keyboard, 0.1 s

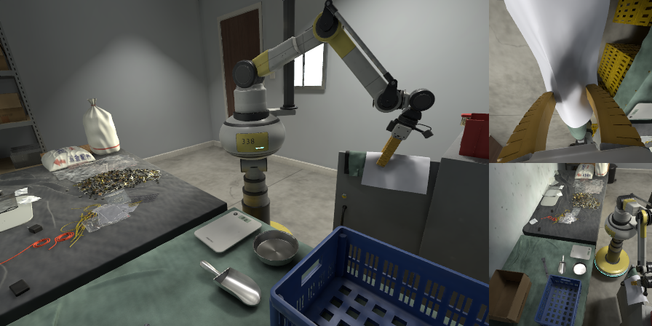R 528 357 901, -30 93 19, -53 0 -85, 60. Camera 565, -2 34 94, 100 6 0

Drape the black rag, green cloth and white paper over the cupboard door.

> z40
